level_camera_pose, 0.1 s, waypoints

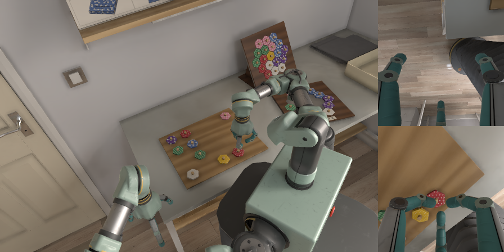R 115 920 796, 1 100 0, 59 0 -81, 23, tips 0 -20 133, 17 10 132, -17 10 132. L -229 823 410, 0 100 0, 62 0 79, 142, tips 0 82 147, 71 -41 147, -71 -41 147. Base. Camera 1781, -10 70 71, 99 14 0
R529730449501600500559500419023t500500500i500500500m500500500 L443706352500600500562500579142t500500500i500500500m500500500 B500500500

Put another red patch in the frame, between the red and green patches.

R524730446500600500561500421023m499500500
